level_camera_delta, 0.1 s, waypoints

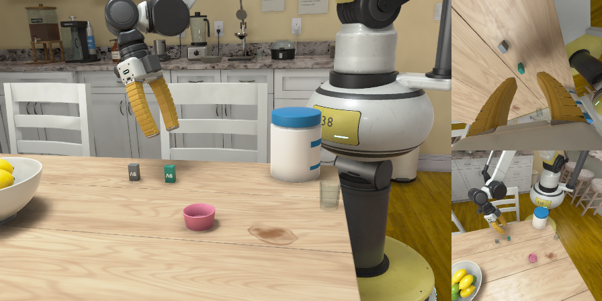R -147 215 861, 30 94 -18, 53 -1 85, 47. Camera 327, -1 29 96, 100 3 0

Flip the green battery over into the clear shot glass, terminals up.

R489517485498475496497
